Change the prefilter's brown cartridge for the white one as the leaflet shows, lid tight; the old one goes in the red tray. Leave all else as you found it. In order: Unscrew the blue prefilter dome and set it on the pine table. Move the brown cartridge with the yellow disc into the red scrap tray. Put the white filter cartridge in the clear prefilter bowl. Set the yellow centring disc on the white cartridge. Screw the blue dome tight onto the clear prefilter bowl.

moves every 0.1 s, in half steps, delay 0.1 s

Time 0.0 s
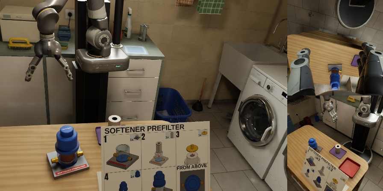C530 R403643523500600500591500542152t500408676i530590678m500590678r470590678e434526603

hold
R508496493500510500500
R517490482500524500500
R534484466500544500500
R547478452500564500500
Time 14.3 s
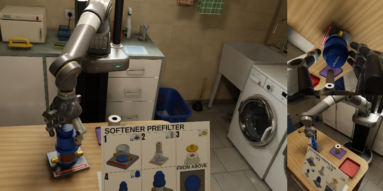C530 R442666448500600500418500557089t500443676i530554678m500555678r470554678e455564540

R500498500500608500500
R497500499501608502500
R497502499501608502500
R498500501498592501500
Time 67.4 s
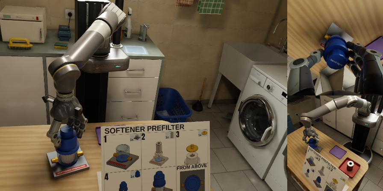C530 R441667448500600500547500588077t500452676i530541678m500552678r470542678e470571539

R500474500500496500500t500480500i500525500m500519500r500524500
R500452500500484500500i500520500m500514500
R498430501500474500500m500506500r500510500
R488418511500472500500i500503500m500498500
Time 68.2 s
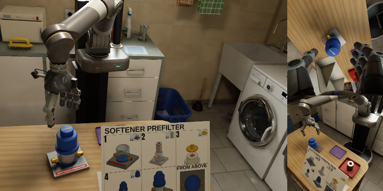C530 R433642454500600499522501597111t500433676i530566678m500567679r470566678e464559546

R444472544502488499500
R462494530503492501500
R479510516
R494510506
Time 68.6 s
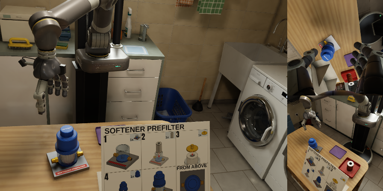C530 R422637463500600500514500599111t500432676i530566678m500567679r470566678e459551552

R499502503500500500500
hold
R500500500
hold
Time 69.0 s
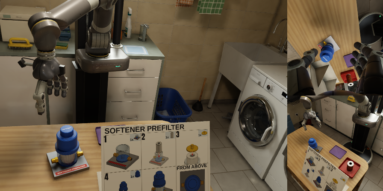C530 R422638463501600500514500599111t500432676i530566678m500567679r470566678e459551553

hold
hold
hold
hold
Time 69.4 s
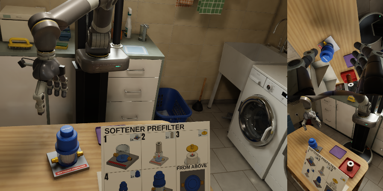C530 R422638463500600500514500599111t500432676i530566678m500567679r470566678e459551553

hold
hold
hold
hold
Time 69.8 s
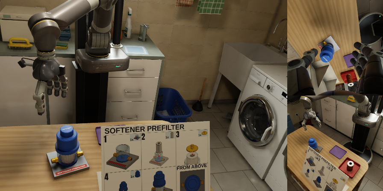C530 R422638463500600500514500599111t500432676i530566678m500567679r470566678e459551553

done
